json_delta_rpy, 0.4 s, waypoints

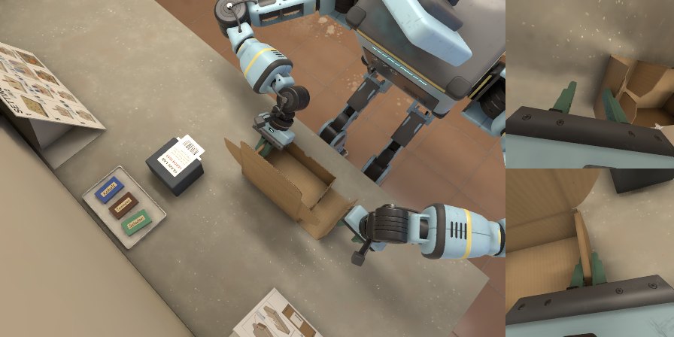R 538 -147 29, 63 1 -78, 2 -100 0, 9. L 534 185 54, 0 -26 -97, 2 -97 26, 49. Base. Camera 891 162 1039, -28 -27 -92, -70 71 1

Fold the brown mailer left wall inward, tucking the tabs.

{"right": {"position": {"x": 1.2, "y": 0.4, "z": -5.0}, "rotation": {"roll": 0.2, "pitch": -1.3, "yaw": -0.4}, "grip": 0.04}, "left": {"position": {"x": 0.7, "y": -8.4, "z": 7.6}, "rotation": {"roll": 0.1, "pitch": 0.0, "yaw": 0.0}}, "base": {"forward": 0.1, "left": -0.1, "turn_left": 0.0}}
